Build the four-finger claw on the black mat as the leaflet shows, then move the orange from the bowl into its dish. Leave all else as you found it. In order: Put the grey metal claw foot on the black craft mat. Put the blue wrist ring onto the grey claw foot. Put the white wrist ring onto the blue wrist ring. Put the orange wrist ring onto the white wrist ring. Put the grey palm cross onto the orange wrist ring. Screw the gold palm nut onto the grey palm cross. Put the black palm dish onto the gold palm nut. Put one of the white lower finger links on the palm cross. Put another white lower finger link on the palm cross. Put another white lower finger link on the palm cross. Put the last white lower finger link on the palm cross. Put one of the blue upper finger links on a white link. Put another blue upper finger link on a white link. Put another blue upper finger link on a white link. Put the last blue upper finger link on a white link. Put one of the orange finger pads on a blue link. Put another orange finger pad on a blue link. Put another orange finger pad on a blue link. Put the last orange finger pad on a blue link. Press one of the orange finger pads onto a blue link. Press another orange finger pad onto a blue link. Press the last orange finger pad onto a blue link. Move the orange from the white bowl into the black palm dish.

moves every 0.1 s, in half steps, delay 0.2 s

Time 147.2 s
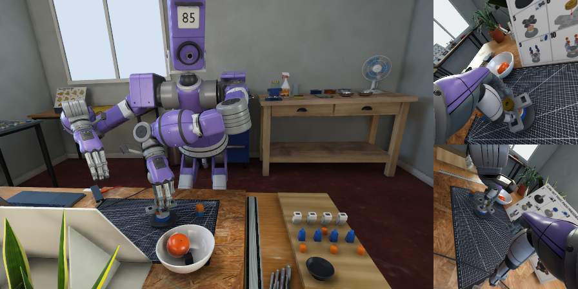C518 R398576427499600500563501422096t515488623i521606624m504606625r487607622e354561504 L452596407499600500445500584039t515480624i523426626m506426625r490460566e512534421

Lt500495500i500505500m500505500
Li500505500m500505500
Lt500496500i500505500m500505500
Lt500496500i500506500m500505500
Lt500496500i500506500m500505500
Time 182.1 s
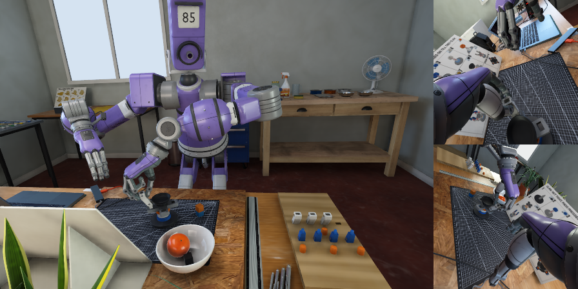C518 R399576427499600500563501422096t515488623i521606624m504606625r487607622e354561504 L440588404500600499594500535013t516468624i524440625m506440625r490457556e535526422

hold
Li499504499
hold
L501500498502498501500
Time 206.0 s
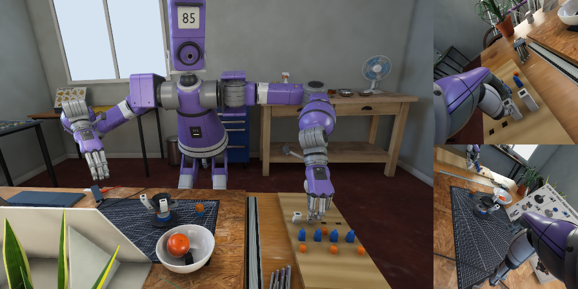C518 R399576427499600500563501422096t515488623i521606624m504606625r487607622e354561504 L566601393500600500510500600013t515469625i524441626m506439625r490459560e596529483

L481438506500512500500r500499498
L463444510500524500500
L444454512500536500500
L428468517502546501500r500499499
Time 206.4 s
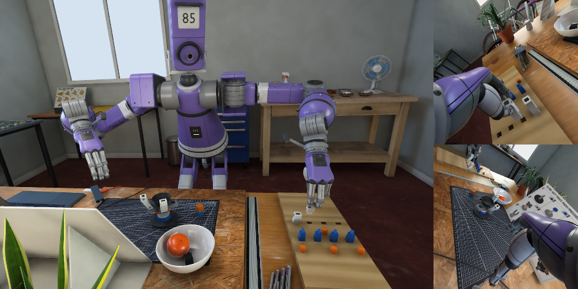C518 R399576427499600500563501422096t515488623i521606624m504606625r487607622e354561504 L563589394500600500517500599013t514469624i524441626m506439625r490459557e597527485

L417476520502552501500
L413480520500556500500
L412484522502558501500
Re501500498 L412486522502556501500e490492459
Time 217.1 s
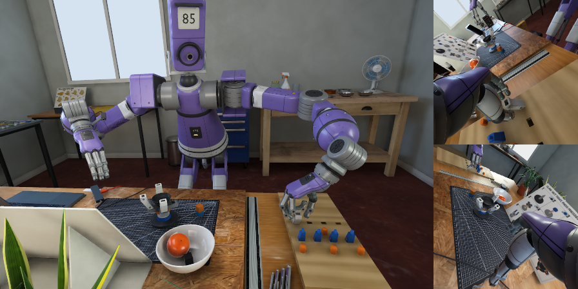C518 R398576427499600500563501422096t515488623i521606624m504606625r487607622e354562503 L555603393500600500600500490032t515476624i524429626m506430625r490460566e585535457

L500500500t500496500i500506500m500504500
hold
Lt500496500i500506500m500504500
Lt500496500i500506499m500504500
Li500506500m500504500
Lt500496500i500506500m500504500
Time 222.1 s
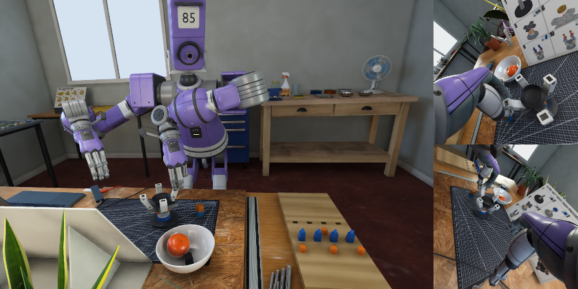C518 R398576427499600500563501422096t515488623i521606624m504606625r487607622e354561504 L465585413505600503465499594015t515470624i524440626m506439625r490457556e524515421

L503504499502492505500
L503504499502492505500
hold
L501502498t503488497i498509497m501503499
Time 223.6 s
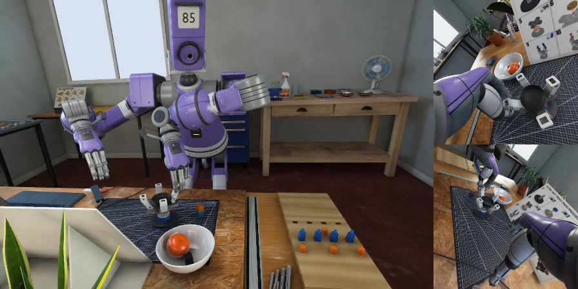C518 R398576427499600500563501422096t515488623i521606624m504606625r487607622e354561504 L465587413501600505459496591015t516470624i523440626m507439625r490457556e526518421

L500512500
L500508500
L500504500
hold
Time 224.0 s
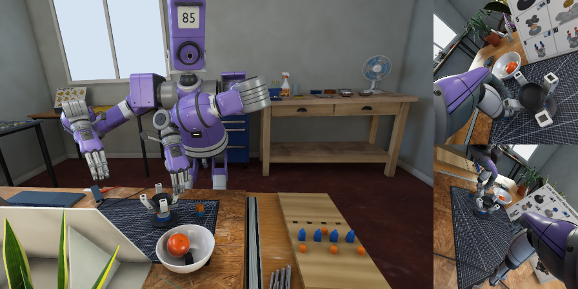C518 R398576427499600500563501422096t515488623i521606624m504606625r487607622e354561504 L465589412501600505461496592015t516470624i523440626m507439625r490457556e526519421

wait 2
Lt501491498i499507498m499502500
Lt500497499i500502499m500501500
Lt500501500i500499500m500499500
Lt500501500i500499500
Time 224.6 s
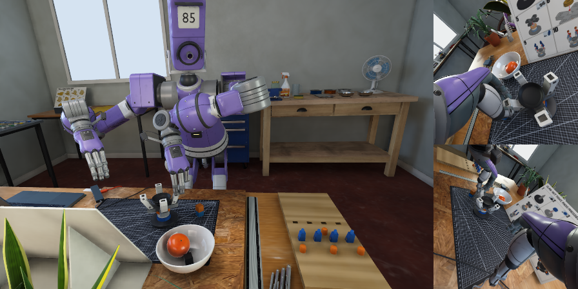C518 R398576427499600500563501422096t515488623i521606624m504606625r487607622e354561504 L465589412501600505461496592016t515470624i523440626m506439625r490457556e526519421

Lt500502500i500498500m500498500
Lt500502500i500498500m500497500
Lt500505500i500493500m500494500r500501502
Lt500503500i500493500r500501505
Lt500501500m500496500r500501505
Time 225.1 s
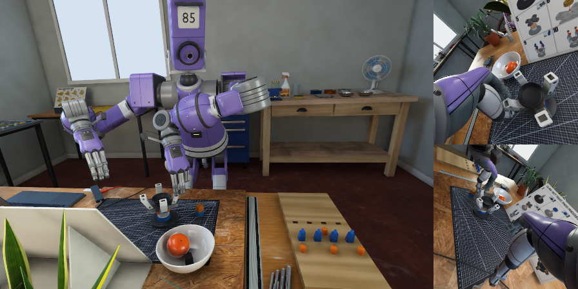C518 R398576427499600500563501422096t515488623i521606624m504606625r487607622e354561504 L465589412501600505461496592023t515474624i524436626m507435625r490458556e526519421

Lr500501506
Lr500501505
Lr500501504
hold
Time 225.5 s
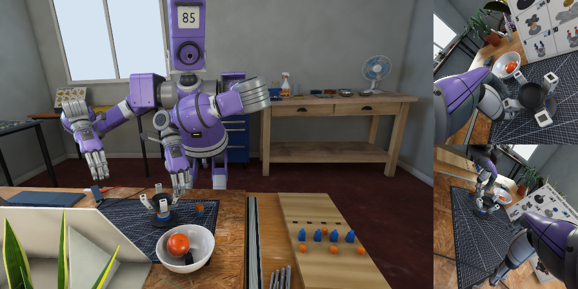C518 R398576427499600500563501422096t515488623i521606624m504606625r487607622e354561504 L465589412501600505461496592029t515475624i524431626m507431625r490459562e526519421

L500498500r500500501
L503492499r500500501
L508482497
L519476494500502500500
L540472489500506500500
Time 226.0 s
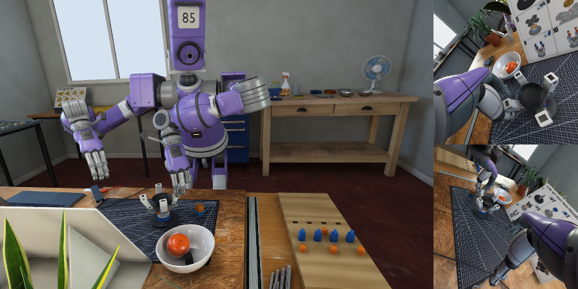C518 R398576427499600500563501422096t515488623i521606624m504606625r487607622e354561504 L465588412501600505461496592029t515475624i524431626m507431625r490460566e527518421

L558474483500508500500e569476516
L579482478498508499500e588476526
L595490473498510499500
L601498471500512500500
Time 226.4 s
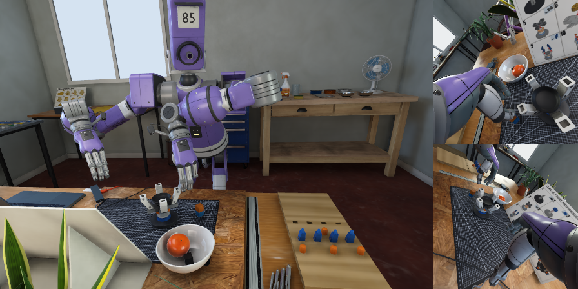C518 R398576427500600500563500422096t515488623i521606624m504606625r487607622e354562504 L475582409501600504465496594029t515475624i524431626m507431625r490460566e541513425

L604504469499512502500
L606506470499512502500e606506569
L605508471498512499500e599508574
L603510470498512499500e588518578
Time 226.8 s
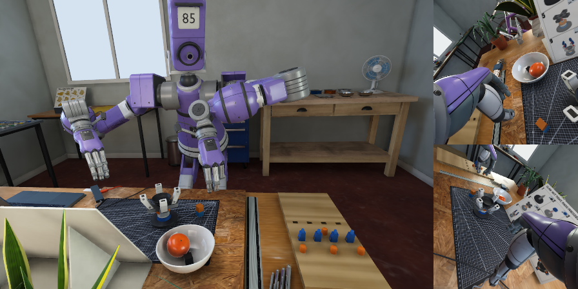C518 R399576427500600500563500422096t515488623i521606624m504606625r487607622e354562504 L498582402501600504473497596029t515475624i524431626m507431625r490460566e566515437

Re500498500 L601512471499512502500e576518580
L603514470499512502500
L603512470497512501500
L603514470498512499500
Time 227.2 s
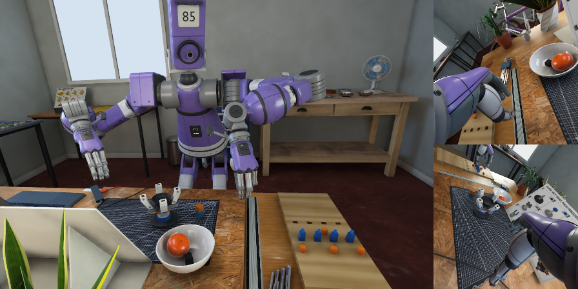C518 R398576427500600500563500422096t515488623i521606624m504606625r487607622e354561504 L520584395501600503483497598029t515475624i524431626m507431625r490460566e584519454

L601516471498512499500
L603518470498512499500
L602520472497512501500
L602520472497512501500
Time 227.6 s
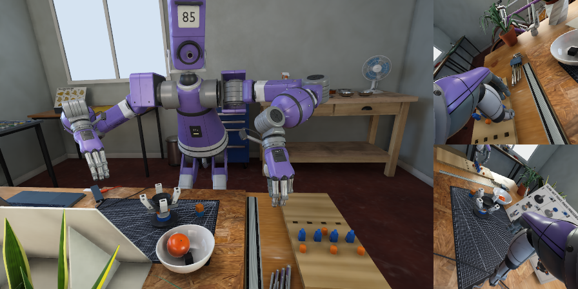C518 R398576427500600500563500422096t515488623i521606624m504606625r487607622e354561504 L543588389501600502492498600029t515475624i524431626m507431625r490460566e592523468

L601522471498512499500
L602522470498510499500
L598524472500510500500
L590522475498510499500
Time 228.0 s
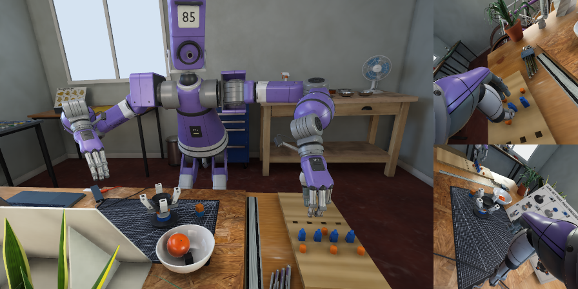C518 R399576427499600500563500422096t515488623i521606624m504606625r487607622e354561504 L565593382501600501501499600029t515475624i524431626m507431625r490460566e594525473

L572520479498510499500
L550514486498506499500e497498485
L534510491498504499500e498494487
L516504495e497498496
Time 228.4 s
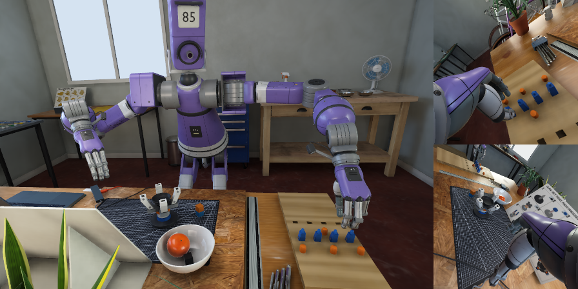C518 R399576427499600500563500422096t515488623i521606624m504606625r487607622e354561504 L583597376500600500508500600029t515475624i524431626m507431625r490460566e593526470

hold
hold
L500500500
hold
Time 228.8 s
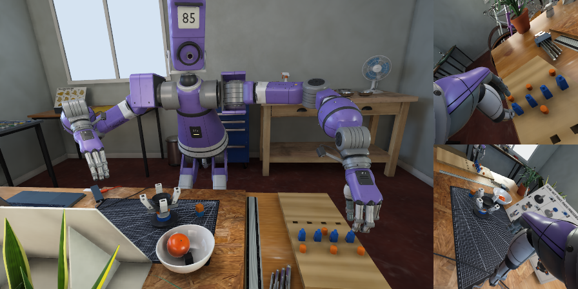C518 R398576427499600500563501422096t515488623i521606624m504606625r487607622e354561504 L586598375501600500509500600029t515475624i524431626m507431625r490460566e592526470

L500506500
L498512499
L496522498
L498530499502500501500
L500530500
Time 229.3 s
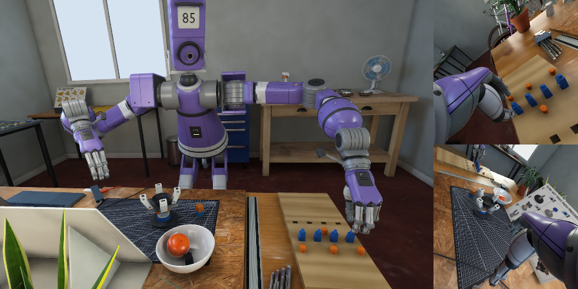C518 R398576427499600500563501422096t515488623i521606624m504606625r487607622e354561504 L586600375501600500509500600029t515475624i524431626m507431625r490460566e592526469

L498526499
L500520500
L500512500
hold
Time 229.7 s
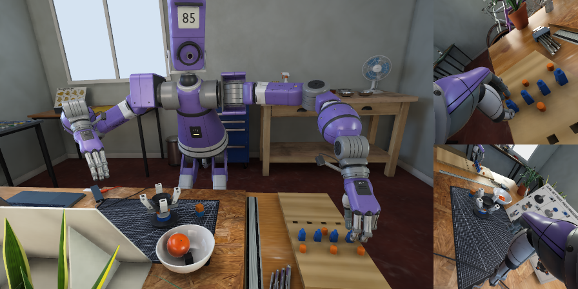C518 R398576427499600500563501422096t515488623i521606624m504606625r487607622e354561504 L585606375500600500509500600029t515475624i524431626m507431625r490460566e591528466

hold
hold
Lt500495500i500506500m500505500
hold
Lt500495500i500506500m500505500
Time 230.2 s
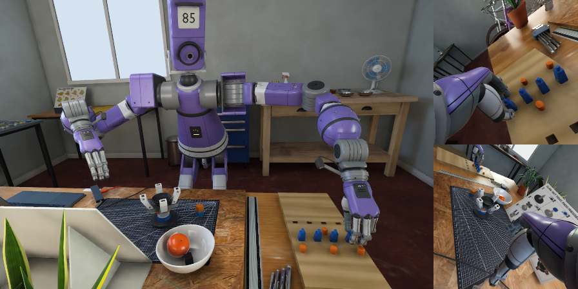C518 R398576427499600500563501422096t515488623i521606624m504606625r487607622e354561504 L585607375500600500509500600027t515474624i524432626m507432625r490460566e591528466

Lt500495500i500506500m500505500
Lt500496500i500506500m500505500
Lt500496500i500506500m500505500
Lt500495500i500507499m500505500
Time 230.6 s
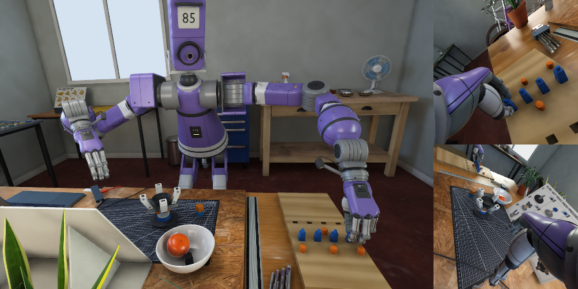C518 R398576427499600500563501422096t515488623i521606624m504606625r487607622e354561504 L585607375500600500509500600013t515468625i524440626m507439625r490460566e591528466

Lt500500499i500501499m500505500
Lt500497499i499503499m500501500
Lt501492497i499505498m499502498r500500499
Lt501487497i499507498m499503498r500500497
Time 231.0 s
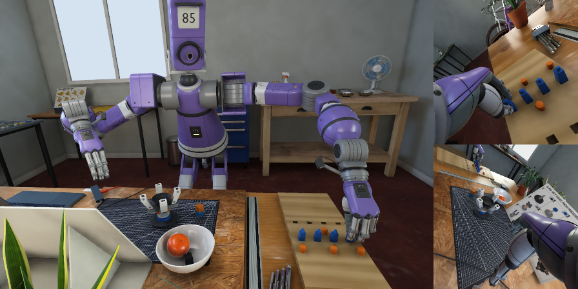C518 R398576427499600500563501422096t515488623i521606624m504606625r487607622e354561504 L585607375500600500509500600011t515469625i524442626m507443626r490460566e591528466

Lt501490497i499506498m500503498
L500498500r500500497
L500492500r500500497
L500480500
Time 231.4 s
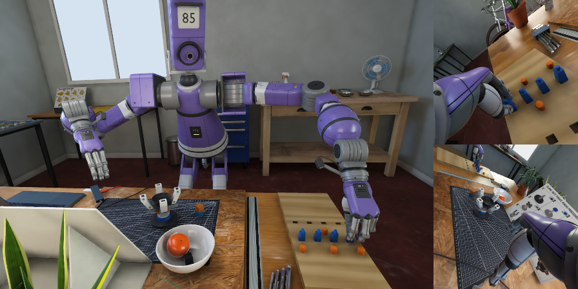C518 R398576427499600500563501422096t515488623i521606624m504606625r487607622e354561504 L585607375500600500509500600009t515467624i524442626m506443625r490460563e591528466

L497466501t501490498i499507498r500500497
L489452503499504502500r500500497
L476444508500508500500t501489497i498507498
L458442512500512500500m499504499r500499498
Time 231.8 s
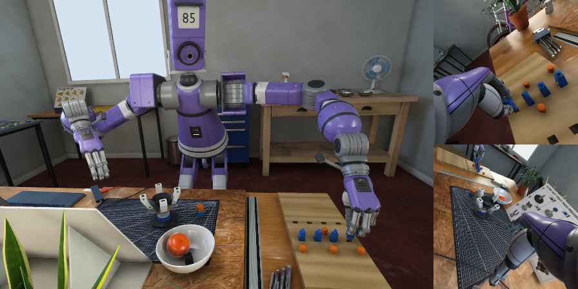C518 R398576427499600500563501422096t515488623i521606624m504606625r487607622e354561504 L585602375500600500510500600009t515467624i524443626m507443625r490460560e592527468

L434448518500516500500
L420458524500520500500t503489496m499504498r500499498
L409468527502524501500t503488496i499507497r500499499
L404474529502526501500m500504498
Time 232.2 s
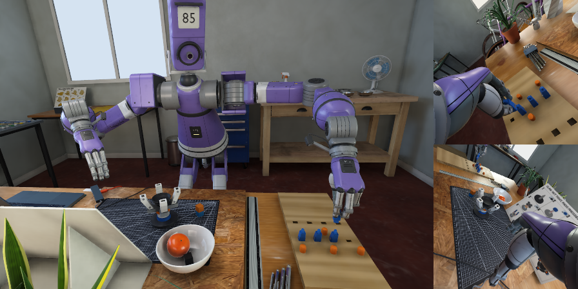C518 R398576427499600500563501422096t515488623i521606624m504606625r487607622e354561504 L571589380500600499522501597008t514466624i524443626m506443625r490459557e594525474

L399476529502528501500r499498499e500490496
L399480529501528503500e498488490
L398480528501526503500e496490482
L399482529500526500500e493490478
